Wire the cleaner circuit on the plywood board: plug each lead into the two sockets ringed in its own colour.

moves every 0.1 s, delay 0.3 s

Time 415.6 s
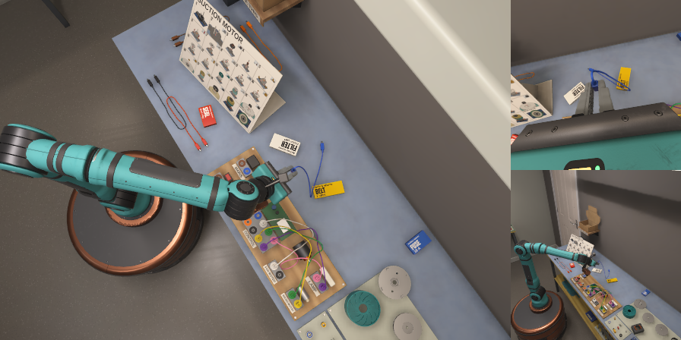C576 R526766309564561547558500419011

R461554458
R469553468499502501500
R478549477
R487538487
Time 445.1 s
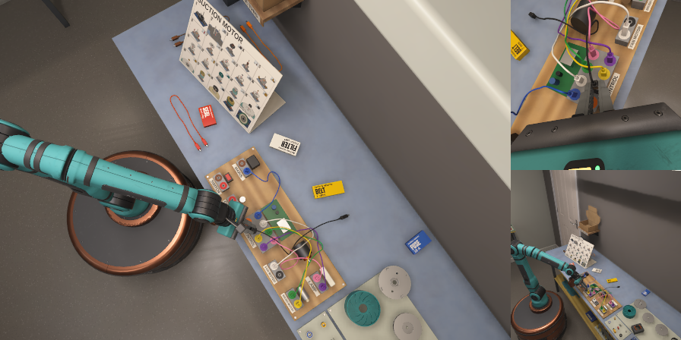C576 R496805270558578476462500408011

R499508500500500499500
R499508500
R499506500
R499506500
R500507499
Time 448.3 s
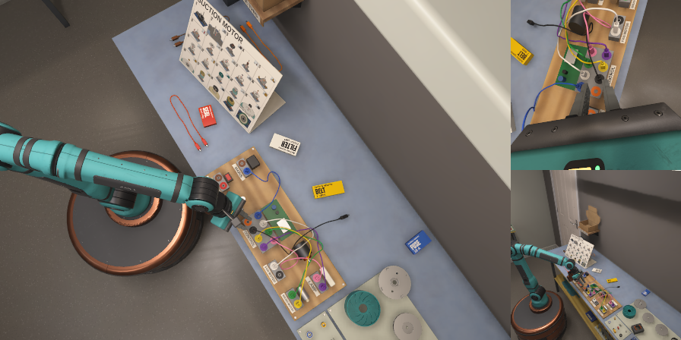C576 R492793274548583471447500415024

R556493507521542514500
R558497506523543511500
R560501506524544508500
R562503506525544505500
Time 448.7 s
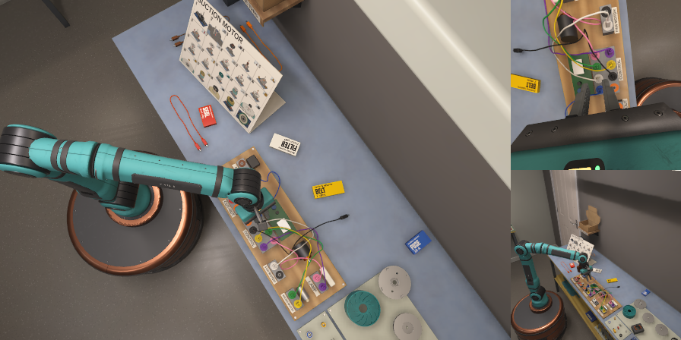C576 R507787277518595473416501446024

R564505505526545501500
R566506505527545497500
R567508504527546493500
R567510504526545490500
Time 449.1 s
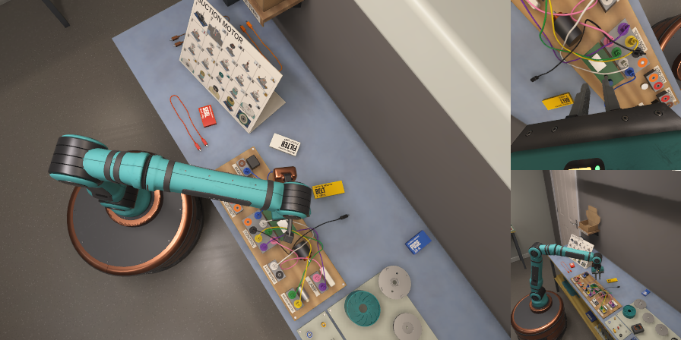C576 R527787280500600496400500495024

R566513503524545487500
R565515503522545484500
R562518502519544482500
R557521500516541481500
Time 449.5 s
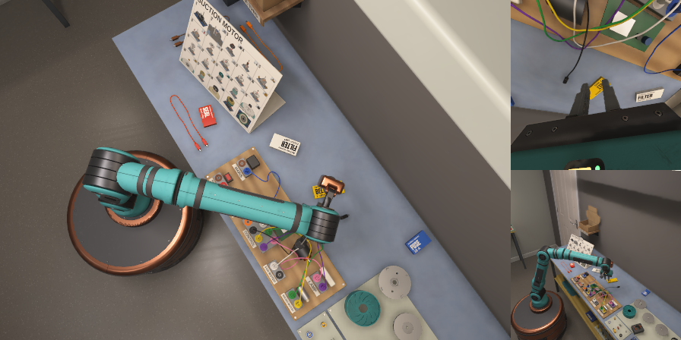C576 R550790281513596524411500546024

R547524499512534483500
R536526499508526486500
R522524499504517490500
R512521499502510494500
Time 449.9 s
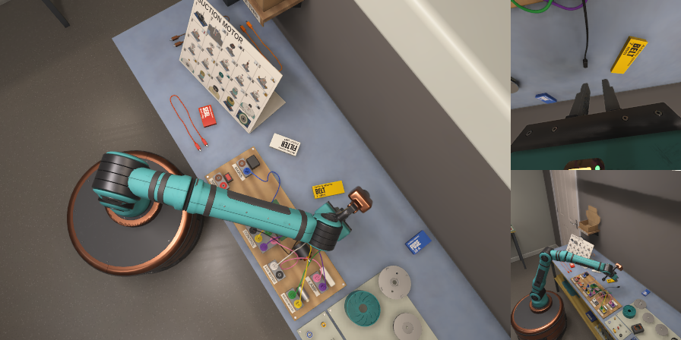C576 R571796282543585530444500583024

R504513499
hold
hold
hold
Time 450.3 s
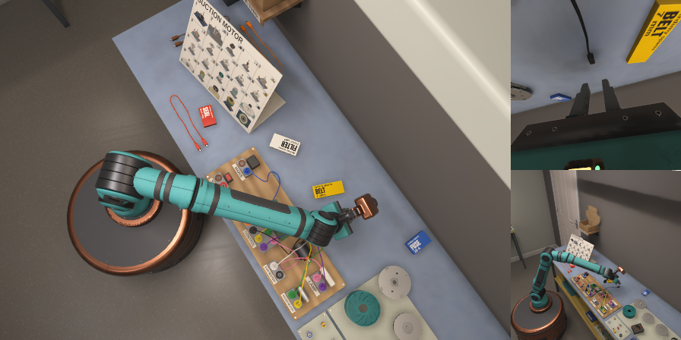C576 R578804282557578524461500592024

hold
R498508499
R497518499500501501500
R497528499
R497530499499502502500
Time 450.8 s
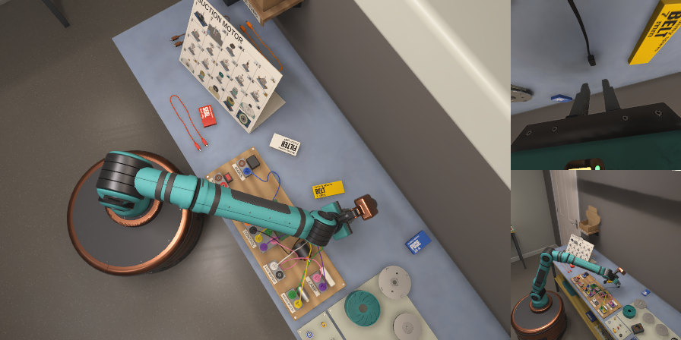C576 R579805282558578524462500592024

R497526500
R498520500
R498512500
R499507500
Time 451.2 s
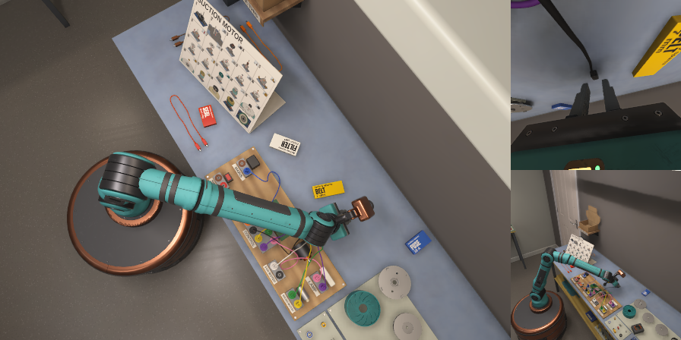C576 R578815282557579523463500593024

hold
hold
R499500500500500500476
hold
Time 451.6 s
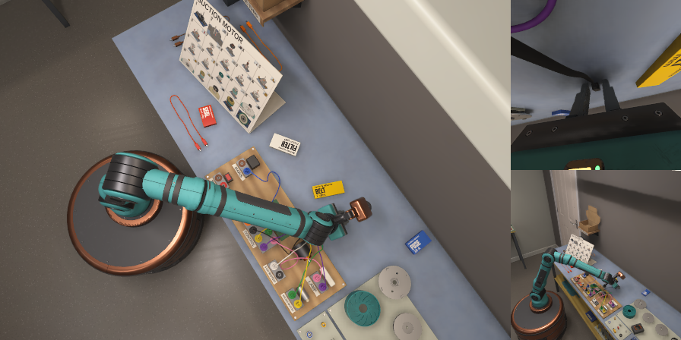C576 R578819282557579522464500593024

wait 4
R499492500
R498483499500501501500
R496467497499506503500
R492456493498512505500
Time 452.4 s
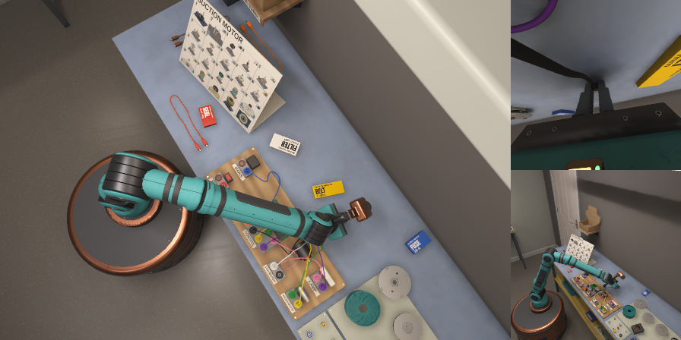C576 R578819282557579522464500593011

R487449489498521509500
R483450485498528513500
R480453481498535516500
R478457479499539518500
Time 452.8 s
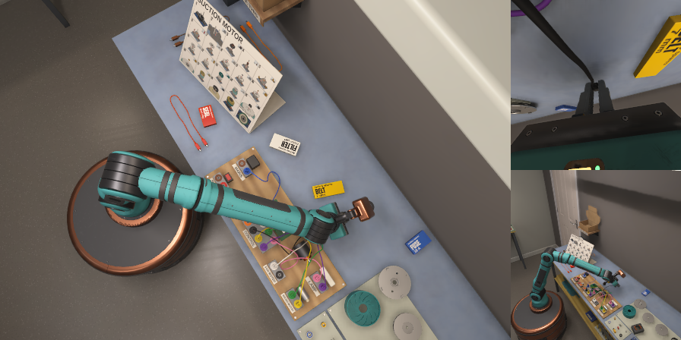C576 R577812281556581519469500595011

R475461477501543520500
R473464475504546521500
R471467474508548521500
R470470473510548520500
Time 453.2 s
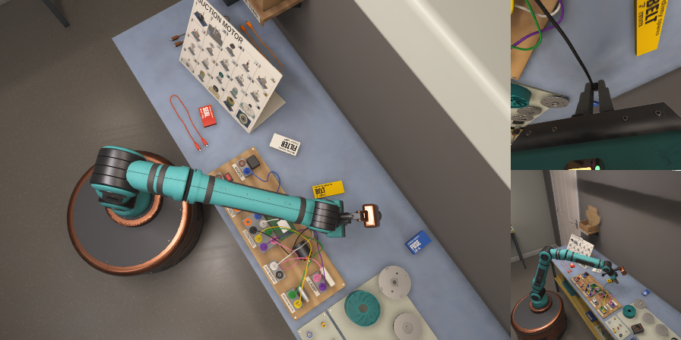C576 R571796276544590499504499600011

R468474473514549518500
R467477473516549517500
R465481473518549514500
R464484473520548511500
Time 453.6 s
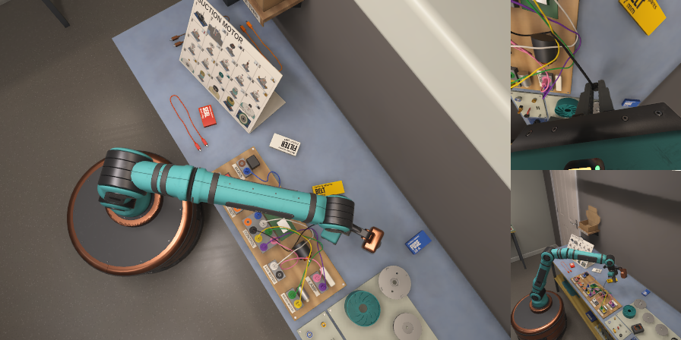C576 R563785267519598489556499583011

R463488472522548508500
R462490471523548505500
R462494471523548502500
R462498471522548499500
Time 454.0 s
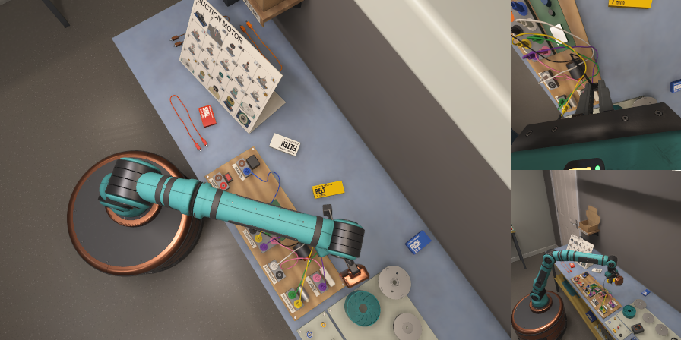C576 R552778258499600504592499539011

R461502471521548495500
R460507471520547492500
R461514471518545490500
R463522472515542489500
